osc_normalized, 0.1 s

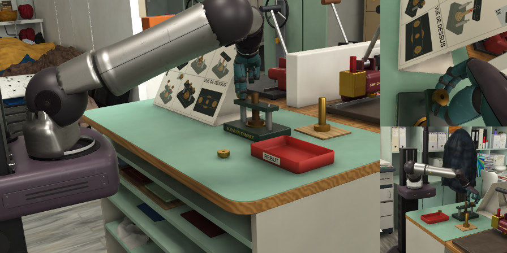R 601 234 106, 0 -2 -100, 43 90 -2, 21, tips 15 28 124, 24 63 125, 7 64 125, -10 42 56, -22 41 51. Camera -53 -908 382, 38 89 -27, 91 -41 -7

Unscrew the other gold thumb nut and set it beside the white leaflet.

[0.002, -0.003, 0.002, 0.001, 0.001, 0.319, 0.86, 0.000, 0.000, 0.000, 0.000, 0.000, 0.000, 0.000, 0.000, 0.000, 0.000, 0.000, 0.000, 0.000, 0.000, 0.000]
